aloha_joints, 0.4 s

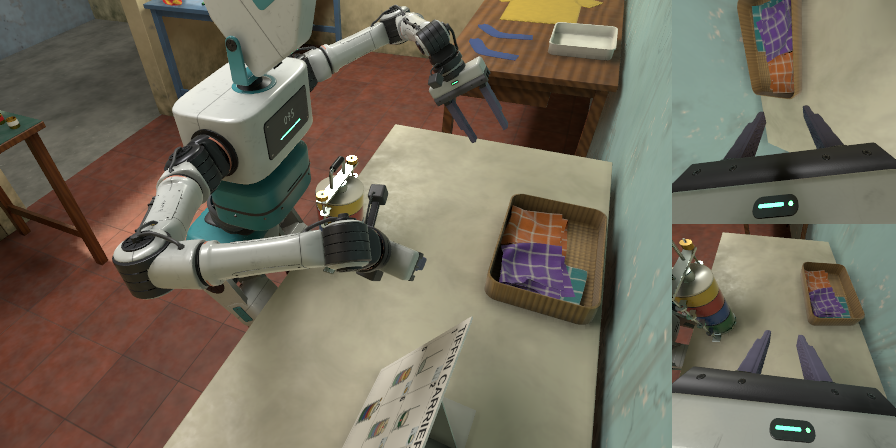R joints 112 66 -102 87 -44 74 -59, 506 -247 228, 14 69 -71, 98 -20 0, 49. L joints 110 45 -88 105 76 -86 -28, 574 209 250, 58 3 -81, -81 -4 -58, 70. Torso joints 290. Base. Camera 661 -837 855, -33 67 -66, 92 39 -6
[1.916, 0.794, -1.535, 1.829, 1.329, -1.493, -0.484, 0.55, 1.950, 1.144, -1.775, 1.526, -0.762, 1.293, -1.036, 0.38, 0.290, 0.000, 0.000, 0.000]

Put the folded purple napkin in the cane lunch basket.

done
